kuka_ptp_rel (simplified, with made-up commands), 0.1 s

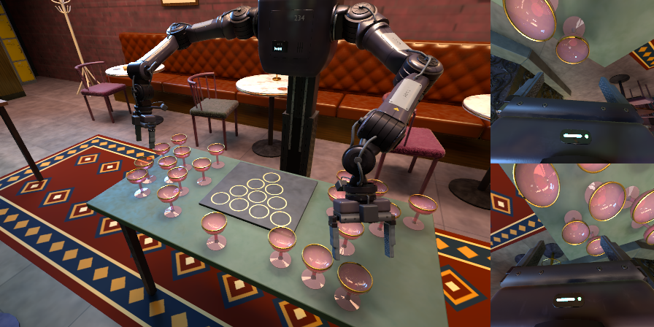R joints 55 75 -74 83 -58 -8 110, 490 -491 915, 23 -1 -97, 28 96 5, 110. L joints 59 45 -69 62 -48 -37 118, 673 395 920, 46 27 -85, -51 86 0, 110. Torso joints 836. Base. Camera 1124 351 1399, -74 -41 -53, -48 88 -2

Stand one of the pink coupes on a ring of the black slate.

R: PTP_REL {A1 2.62, A2 -1.27, A3 -2.61, A4 -1.02, A5 0.06, A6 -0.50, A7 0.20}
